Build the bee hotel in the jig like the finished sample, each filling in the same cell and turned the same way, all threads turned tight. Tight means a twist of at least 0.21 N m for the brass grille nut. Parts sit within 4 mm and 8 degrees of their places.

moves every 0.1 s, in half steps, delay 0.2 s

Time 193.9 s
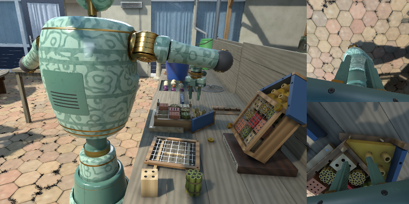C520 R558596543500600499589500453036e570531472 L384589579500600500598500522029e323549544

R476500602502470499500
R477500604502470499500
R478502601502472499500
R479500595502474499500
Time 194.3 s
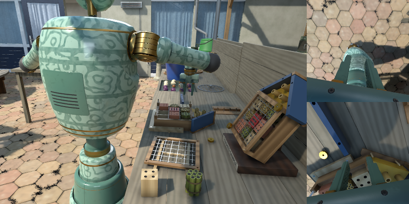C520 R552596568500600499597500477036e562535494 L384589579500600500598500522029e323549544

R482500579503476501500
R488500558502482499500
R494502535502490499500
hold
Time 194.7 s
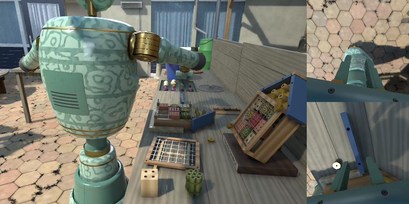C520 R549596582500600499600500492036e551536510 L384589579500600500598500522029e323549544

hold
hold
hold
R500522500
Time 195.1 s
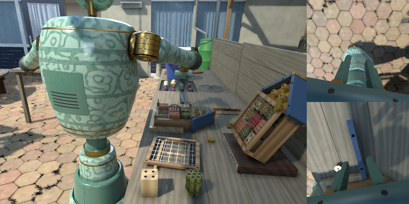C520 R548596584500600500600500493036e549536512 L384589579500600500598500522029e323549544

R500546500
R499566498
R499570498
R499560498
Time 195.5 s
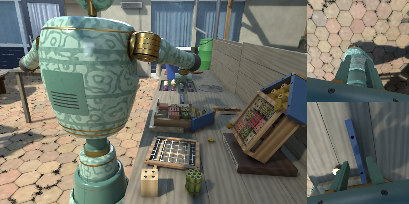C520 R548607584500600500600500493036e547540512 L384589579500600500598500522029e322549544

R500542500
R500522500
hold
hold
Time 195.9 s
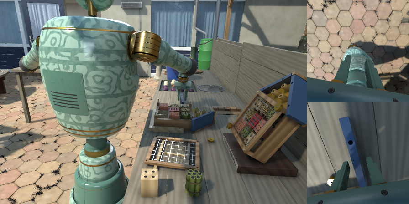C520 R548615584500600500600500493036e544545513 L384589579500600500598500522029e323549544

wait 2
R500498500500500500464
R500496500
R499482498
R499464498
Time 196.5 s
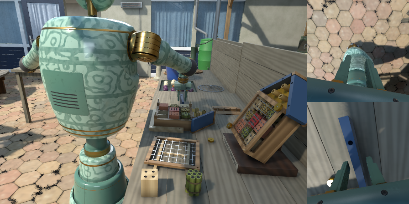C520 R548615584500600500600500493013e544544513 L384589579500600500598500522029e323549544

R500442500
R502424499
R501408497
R503402493500496500500e527450490
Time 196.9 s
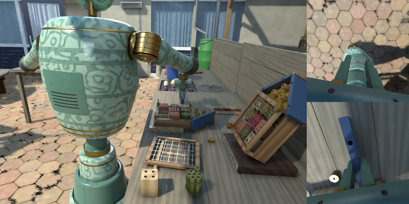C520 R548605584500600500600500493013e548540512 L384589579500600500598500522029e323549544

R513414472498486501500
R524436449498476501500
R530466432498468501500
R533488426498466501500
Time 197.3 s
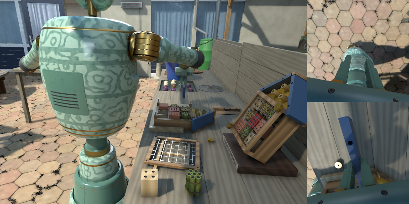C520 R550587580500600500600500500013e556532506 L384589579500600500598500522029e323549543

R533500423498464501500
R533500423498464501500
R536500424498464501500
R536500424498464501500
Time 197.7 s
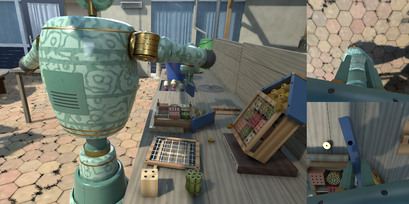C520 R558584563500600500596500528013e564531490 L384589579500600500598500522029e322549543

R534500425500464500500
R533502426500464500500
R530512430498468501500
R525524440498472501500
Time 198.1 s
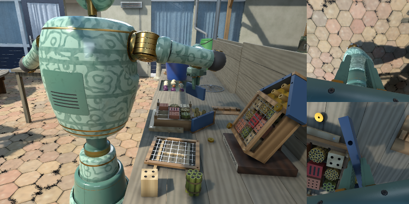C520 R565585549500600500586499550013e569530474 L384589579500600500598500522029e322549543

R516534463500482500500
R508534483
R502522496
hold
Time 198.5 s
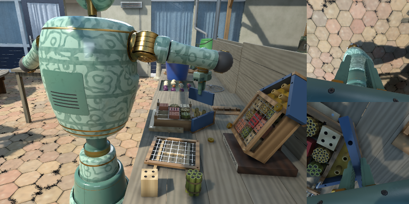C520 R570590539500600500577500564013e570531466 L384589579500600500598500522029e322549543

hold
hold
R499500498
R499506498
R499518498
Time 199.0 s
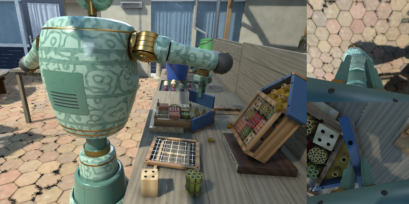C520 R570592539500600500577500564013e570531466 L384589579500600500598500522029e323549544

R500528500500498500500
R500534500
R500538500
R499534498
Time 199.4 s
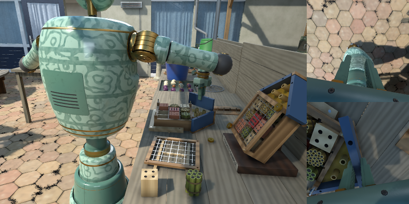C520 R570598539500600500576500565013e570533466 L384589579500600500598500522029e323549544

R499526498
R499522498
R500522500
R500528500
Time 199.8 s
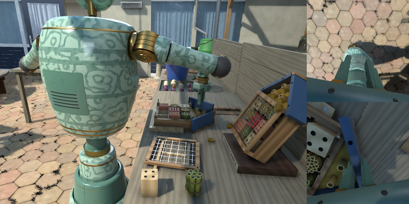C520 R570605538500600500576500565013e569536467 L384589579500600500598500522029e323549544

R500530500
R499528498
R499522498
R500510500
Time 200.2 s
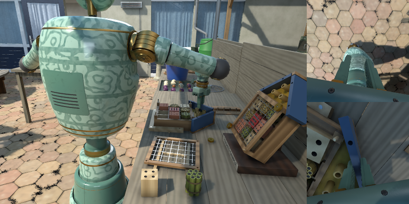C520 R570611539500600500576500565013e568539468 L384589579500600500598500522029e323549544

R500502500
hold
hold
R500502500500500500511
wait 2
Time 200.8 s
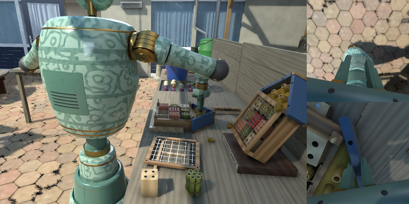C520 R570612539500600500576500565013e568539468 L384589579500600500598500522029e323549544

hold
R501486497
R501464497
R500440500
